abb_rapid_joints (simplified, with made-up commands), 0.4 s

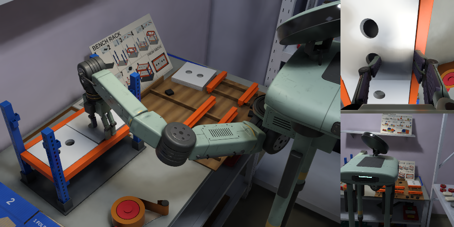R joints -68 104 80 79 76 103 79, 733 249 168, -2 -3 -100, -100 5 2, 67. Torso joints 616. Base. Camera -3 942 1043, 42 -65 -63, -83 -56 2
MoveAbsJ [-67.7,104.3,79.8,79.2,75.5,103.0,78.5], v10, fine, tool0;
g_MoveTo 67.0;
Set_torso [615.9];
Set_base [0.0,0.0,0.0];

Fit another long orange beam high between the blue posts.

g_MoveTo 80.1;
Set_base [0.0,0.2,0.0];
